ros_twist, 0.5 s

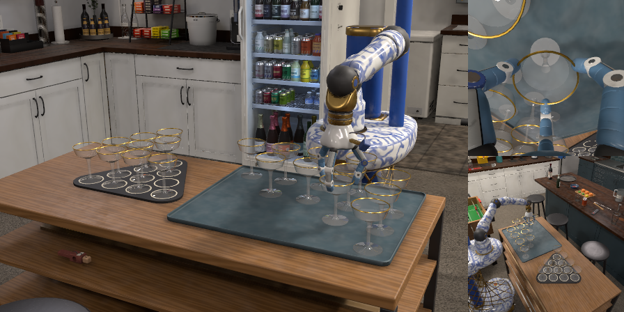R 605 160 121, 1 -2 -100, 50 -87 2, 76, tips 0 -46 146, 40 23 146, -41 23 146. Base. Camera 1927 588 633, -84 -46 -31, -47 88 -2

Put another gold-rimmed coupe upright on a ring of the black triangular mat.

twist: {linear: {x: -0.012, y: -0.138, z: 0.040}, angular: {x: 0.00, y: 0.00, z: 0.00}}
gripper: {position: 0.062}
thumb: {thumb_x: 0.000, thumb_y: 0.000, thumb_z: 0.000}
index: {index_x: 0.000, index_y: 0.000, index_z: 0.000}
middle: {middle_x: 0.000, middle_y: 0.000, middle_z: 0.000}
cmd_vel: {linear: {x: 0.000, y: 0.000}, angular: {z: 0.000}}
